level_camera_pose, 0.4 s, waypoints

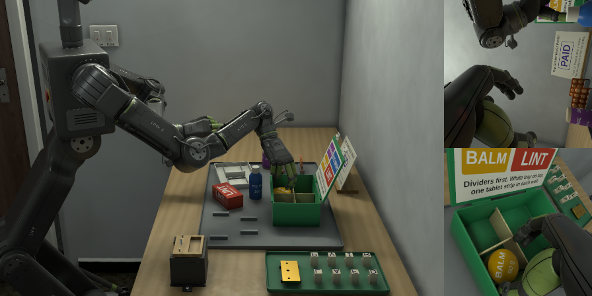R 178 696 1542, 1 100 5, 49 4 -87, 60, tips 15 8 124, 23 84 125, 7 83 125, -10 43 56, -22 42 51. L -16 613 1728, 70 39 60, -70 54 47, 58, tips 15 -10 124, 24 -83 125, 6 -83 125, -10 -40 66, -21 -39 60. Base. Camera 778, -1 35 94, 100 2 0
R545674636501600505549504413060t500500500i500500500m500500500r500500500l500500500 L496653682570539560430554547058t500500500i500500500m500500500r500500500l500500500 B500500500

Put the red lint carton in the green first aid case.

R545662636501600505549504413060t500501500r500496506l501497505 Lt500501500l500500499
